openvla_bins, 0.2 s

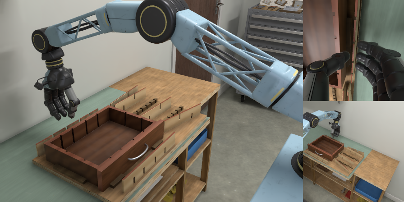R -321 41 1176, 13 92 37, -83 -11 54, 14, tips 0 -21 175, 30 16 178, 0 16 178, -30 16 178. Base. Camera 700, 1 -89 -45

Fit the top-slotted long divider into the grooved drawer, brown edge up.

128 146 138 127 129 131 17 128 127 129 128 129 128 128 129 128 128 129 128 128 128 128
